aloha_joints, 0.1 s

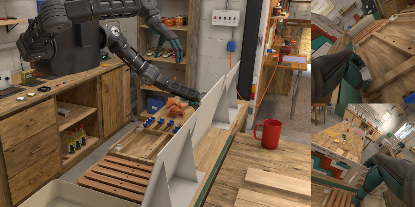R joints 121 17 -100 84 -95 77 -112, 592 9 590, 0 0 -100, 100 0 0, 96, tips 15 -12 123, 21 106 124, 4 106 125, -13 107 122. L joints 30 29 -13 46 76 -81 -100, 545 358 72, 2 -10 -100, -18 98 -10, 42, tips 15 -18 124, 24 -74 125, 6 -74 125, -10 -43 56. Torso joints 603. Base. Camera 1283 -1053 866, -54 76 -35, 81 58 2
[0.530, 0.506, -0.230, 0.808, 1.325, -1.409, -1.745, 0.44, 0.015, -0.018, 0.124, 0.024, -0.074, 0.125, 0.006, -0.074, 0.125, -0.010, -0.043, 0.056, 2.111, 0.293, -1.751, 1.469, -1.652, 1.351, -1.947, 1.00, 0.015, -0.012, 0.123, 0.021, 0.106, 0.124, 0.004, 0.106, 0.125, -0.013, 0.107, 0.122, 0.603, 0.000, 0.000, 0.000]

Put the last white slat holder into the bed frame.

[0.535, 0.503, -0.231, 0.798, 1.324, -1.406, -1.751, 0.28, 0.017, -0.038, 0.120, 0.023, -0.064, 0.123, 0.006, -0.065, 0.122, -0.010, -0.043, 0.056, 2.111, 0.293, -1.751, 1.469, -1.652, 1.351, -1.948, 1.00, 0.015, -0.012, 0.123, 0.021, 0.106, 0.124, 0.004, 0.106, 0.125, -0.013, 0.107, 0.122, 0.603, 0.000, 0.000, 0.000]
